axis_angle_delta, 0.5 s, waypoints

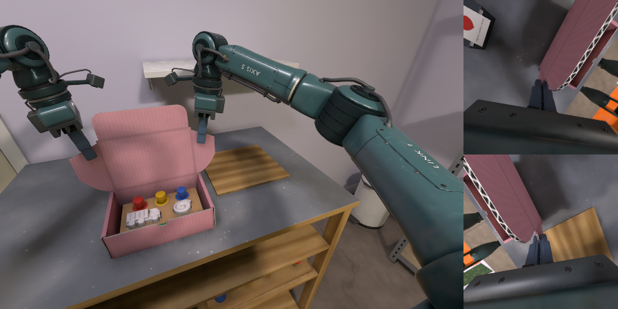R 582 -126 184, 4 17 -98, 97 -25 0, 2. L 583 128 190, 4 -16 -99, -96 -26 0, 2. Base. Head -21 31. Camera 113 -32 415, 80 -31 -51, -36 -93 0

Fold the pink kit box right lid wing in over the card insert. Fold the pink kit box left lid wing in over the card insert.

right position: -1.3 0.8 0.0; rotation: -0.01 0.01 -1.00 35.2; gripper: 0.0
left position: -1.2 -0.8 0.0; rotation: 0.00 -0.01 1.00 35.3; gripper: 0.0
base: 0.0 0.0 0.0
head: 0.1 0.0
